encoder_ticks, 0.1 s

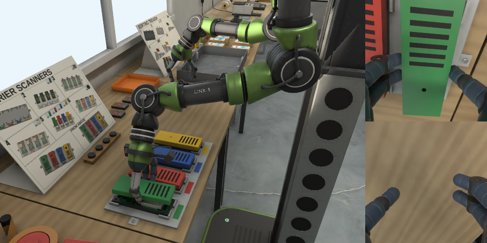R joints 19 -11 98 33 -63 122, 433 -283 106, 0 0 -100, -86 -50 0, 67, tips 0 -43 145, 12 42 147, -12 42 146. L joints 14 -17 96 -40 -74 -90, 326 353 61, 2 -1 -100, -6 100 -1, 53, tips 0 35 145, 12 -35 146, -12 -35 146. Torso joints 816. Base. Camera 39 881 623, 27 -81 -52, -95 -32 0
2259,1924,3167,2423,1335,3440,67,0,-43,145,12,42,147,-12,42,146,2212,1853,3139,1589,1209,1020,53,0,35,145,12,-35,146,-12,-35,146,816,0,0,2048

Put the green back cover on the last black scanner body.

2259,1924,3167,2423,1335,3440,67,0,-44,145,12,42,147,-12,42,147,2226,1855,3131,1581,1242,980,39,0,26,144,12,-28,145,-12,-27,145,816,0,0,2048
